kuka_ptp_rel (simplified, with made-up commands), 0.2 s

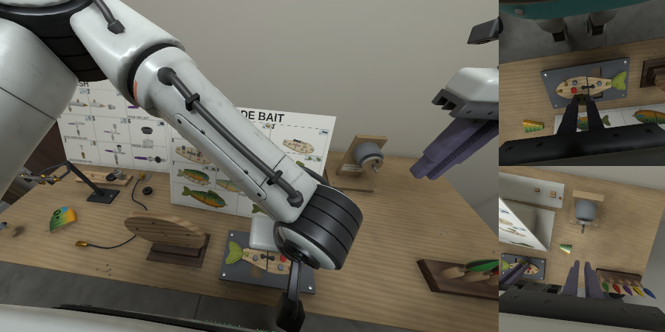R joints 127 60 -103 107 -67 103 -132, 400 -295 227, 0 0 -100, 0 -100 0, 13. L joints 117 -4 -108 120 93 -69 -59, 292 -39 53, 24 3 -97, 1 100 3, 18. Torso joints 388. Base. Head 7 46. Camera 150 10 458, 69 8 -72, 12 -99 0

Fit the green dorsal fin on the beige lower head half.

L: PTP_REL {A1 0.86, A2 -3.75, A3 -0.45, A4 -0.69, A5 -1.48, A6 -1.33, A7 3.19}
L: GRIP(16.0)
